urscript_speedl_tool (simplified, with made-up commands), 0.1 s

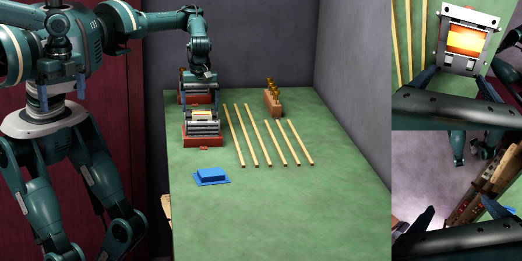R -349 572 1539, 0 100 0, 65 0 76, 110. L 16 737 1923, 0 100 0, -100 0 -6, 96. Base. Camera 1623, 0 39 92, 100 0 0

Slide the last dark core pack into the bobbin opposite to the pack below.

right: speedl(in_tool([0.000, 0.000, 0.000, 0.00, 0.00, 0.00]), a=5)
right: rq_move(0)
left: speedl(in_tool([0.023, -0.003, 0.004, 0.00, 0.00, 0.00]), a=5)
left: rq_move(64)
set_base([0.000, 0.000, 0.00])
